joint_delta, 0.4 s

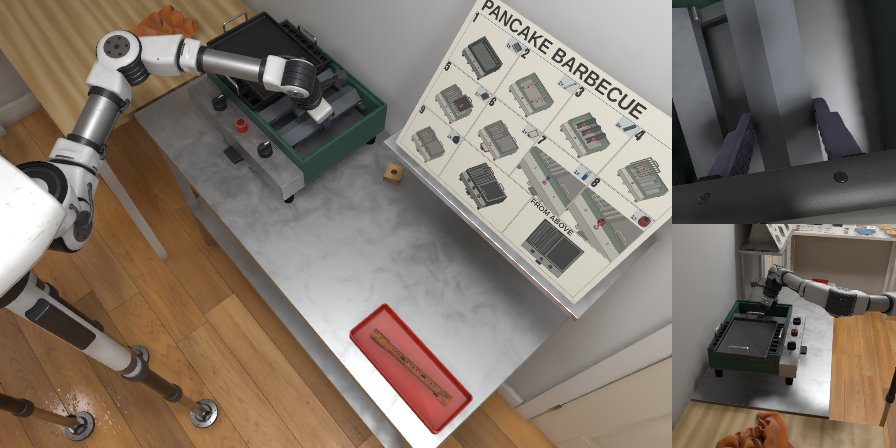R joints -25 104 94 92 98 80 -53, 833 -179 115, 37 7 -93, -24 -96 -17, 54. Torso joints 582. Base. Camera 158 -706 1133, 39 27 -88, 58 -82 0

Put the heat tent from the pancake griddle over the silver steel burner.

R466470472509479459508490 B500500500
